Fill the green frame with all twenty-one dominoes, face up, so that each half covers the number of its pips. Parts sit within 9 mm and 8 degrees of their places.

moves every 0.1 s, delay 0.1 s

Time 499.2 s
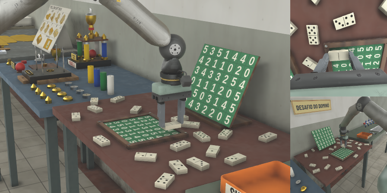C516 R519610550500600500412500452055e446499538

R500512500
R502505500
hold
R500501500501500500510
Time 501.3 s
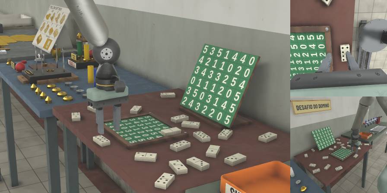C516 R472611539501600500416501445040e425475531

hold
hold
hold
hold
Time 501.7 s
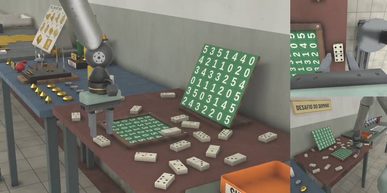C516 R468613537500600500416500445040e425475530

hold
hold
R500500501
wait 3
R500507500
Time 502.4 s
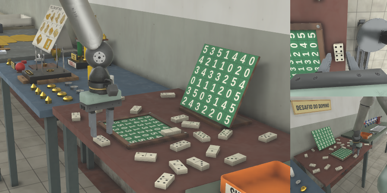C516 R468613538500600500416500445040e425475530

R499514500
R499511500
R500503500500500500460
hold
